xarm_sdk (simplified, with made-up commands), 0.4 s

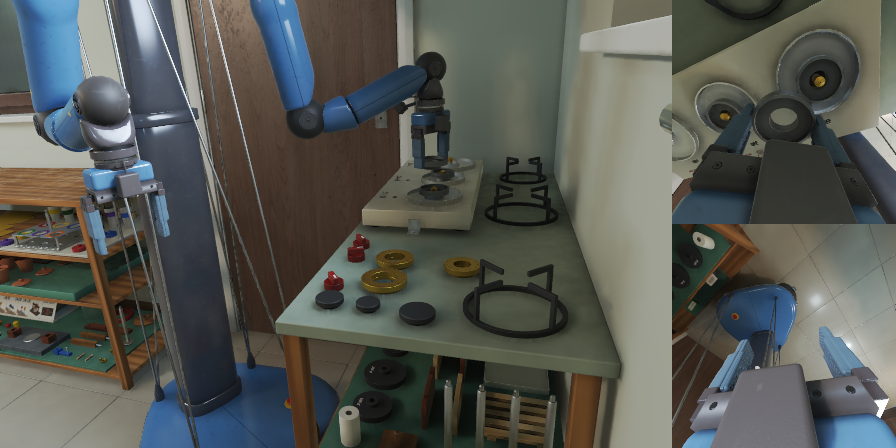R 215 -220 129, 0 0 -100, 0 -100 0, 94. L 290 510 131, 1 -1 -100, -7 -100 1, 79. Base. Camera 1010 -464 384, -71 63 -32, 68 73 -7
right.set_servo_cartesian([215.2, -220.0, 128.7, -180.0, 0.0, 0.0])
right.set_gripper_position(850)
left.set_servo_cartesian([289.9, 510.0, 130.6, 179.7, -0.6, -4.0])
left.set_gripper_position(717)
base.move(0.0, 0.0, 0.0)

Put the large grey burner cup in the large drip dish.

right.set_servo_cartesian([215.2, -219.9, 128.8, -180.0, 0.0, 0.0])
left.set_servo_cartesian([254.3, 604.7, 130.1, 180.2, 0.0, -0.2])
left.set_gripper_position(626)
